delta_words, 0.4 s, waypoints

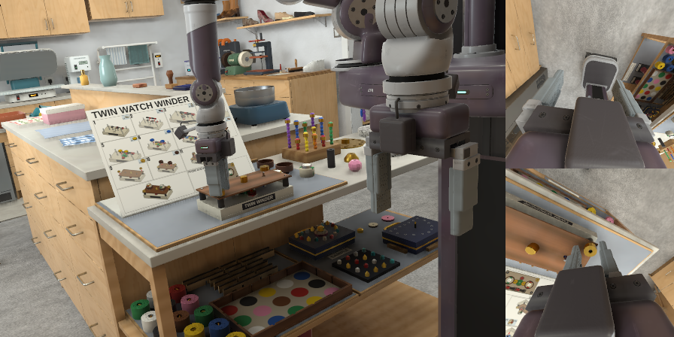R -111 314 1015, 0 100 0, -32 0 -95, 36. L 171 206 498, 0 100 0, -60 0 80, 94. Base. Camera 401, -3 26 96, 99 10 0

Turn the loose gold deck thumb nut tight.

R left 1 down 4 tipaway 0 close 14 L right 0 tipaway 0 B500500500
